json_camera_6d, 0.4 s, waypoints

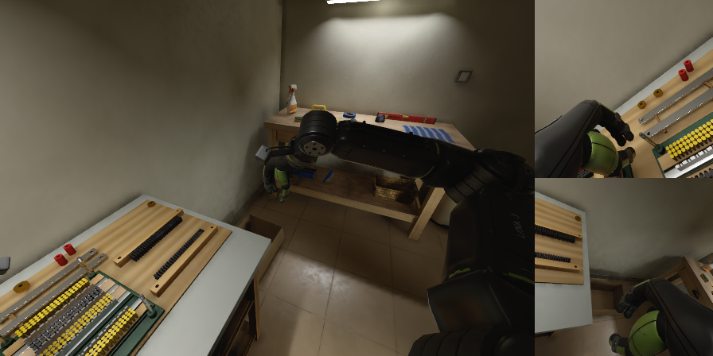R 25 40 546, 0 84 54, -50 -46 73, 30, tips 15 24 124, 24 69 125, 6 69 125, -10 40 66, -21 39 59. L -560 285 374, -15 80 58, 90 35 -25, 7, tips 15 -36 124, 23 -58 125, 6 -59 125, -10 -40 66, -21 -39 59. Base. Camera 591, 0 -84 -54
{"right": {"position": [0.025, 0.040, 0.546], "rotation": [-0.868, 0.268, -0.418, -0.496, -0.464, 0.734], "gripper": 0.030, "thumb": [0.015, 0.024, 0.124], "index": [0.024, 0.069, 0.125], "middle": [0.006, 0.069, 0.125], "ring": [-0.010, 0.040, 0.066], "little": [-0.021, 0.039, 0.059]}, "left": {"position": [-0.560, 0.285, 0.374], "rotation": [0.402, -0.487, 0.775, 0.904, 0.346, -0.251], "gripper": 0.007, "thumb": [0.015, -0.036, 0.124], "index": [0.023, -0.058, 0.125], "middle": [0.006, -0.059, 0.125], "ring": [-0.010, -0.040, 0.066], "little": [-0.021, -0.039, 0.059]}, "base": [0.000, 0.000, 0.000]}

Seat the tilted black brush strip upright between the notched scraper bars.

{"right": {"position": [0.026, 0.040, 0.546], "rotation": [-0.868, 0.268, -0.418, -0.496, -0.464, 0.734], "gripper": 0.030, "thumb": [0.015, 0.025, 0.124], "index": [0.024, 0.069, 0.125], "middle": [0.006, 0.069, 0.125], "ring": [-0.010, 0.040, 0.066], "little": [-0.021, 0.039, 0.059]}, "left": {"position": [-0.501, 0.281, 0.443], "rotation": [0.409, -0.481, 0.775, 0.889, 0.400, -0.221], "gripper": 0.010, "thumb": [0.015, -0.034, 0.125], "index": [0.024, -0.059, 0.126], "middle": [0.007, -0.059, 0.126], "ring": [-0.010, -0.040, 0.066], "little": [-0.021, -0.040, 0.059]}, "base": [0.000, 0.000, 0.000]}
